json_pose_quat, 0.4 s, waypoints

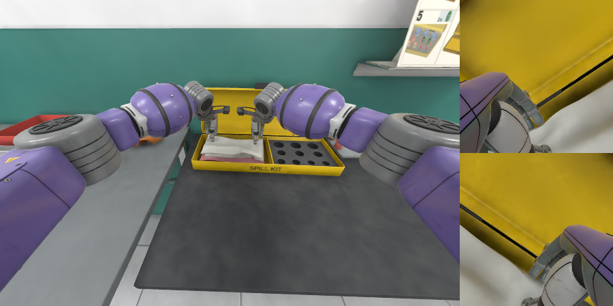R 732 -104 76, 1 0 -100, 100 -6 1, 28, tips 15 25 125, 21 68 125, 4 68 125, -13 68 122. L 746 68 78, 2 0 -100, -100 6 -2, 28, tips 15 -25 124, 21 -68 125, 4 -68 125, -13 -69 121. Base. Head 0 38. Camera 196 0 415, 79 0 -62, 0 -100 0
{"right": {"position": [0.732, -0.104, 0.076], "rotation": [0.005, 0.728, 0.685, 0.005], "gripper": 0.028, "thumb": [0.015, 0.025, 0.125], "index": [0.021, 0.068, 0.125], "middle": [0.004, 0.068, 0.125], "ring": [-0.013, 0.068, 0.122]}, "left": {"position": [0.746, 0.068, 0.078], "rotation": [0.006, -0.686, 0.727, -0.009], "gripper": 0.028, "thumb": [0.015, -0.025, 0.124], "index": [0.021, -0.068, 0.125], "middle": [0.004, -0.068, 0.125], "ring": [-0.013, -0.069, 0.121]}, "base": [0.000, 0.000, 0.000], "head": [-0.002, 0.663]}

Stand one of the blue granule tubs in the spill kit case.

{"right": {"position": [0.731, -0.104, 0.103], "gripper": 0.031, "thumb": [0.015, 0.023, 0.125], "index": [0.021, 0.071, 0.125], "middle": [0.004, 0.071, 0.125], "ring": [-0.013, 0.072, 0.122]}, "left": {"position": [0.743, 0.068, 0.103], "gripper": 0.033, "thumb": [0.015, -0.022, 0.124], "index": [0.021, -0.072, 0.125], "middle": [0.004, -0.072, 0.125], "ring": [-0.013, -0.072, 0.121]}}
